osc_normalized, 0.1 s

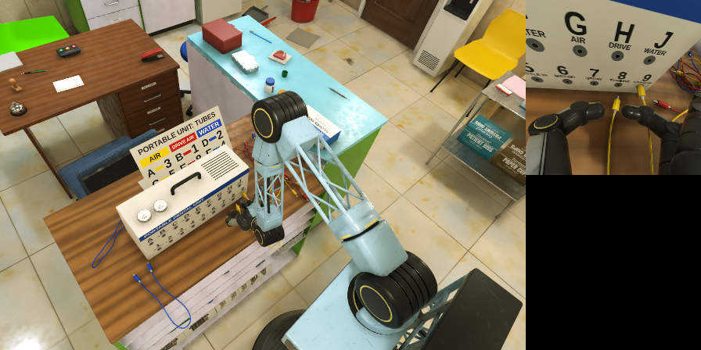R 654 -76 59, 76 -21 -61, -14 -98 16, 24, tips 0 -25 158, 30 125 157, 0 22 160, -30 122 159. Base. Camera 147 449 1303, 36 -47 -80, -70 -71 9

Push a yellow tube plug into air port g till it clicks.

[-0.003, 0.001, 0.031, 0.000, 0.000, 0.000, 0.68, 0.000, 0.000, 0.000, 0.000, 0.000, 0.000, 0.000, 0.000, 0.000, 0.000, 0.000, 0.000, 0.000, 0.000, 0.000]
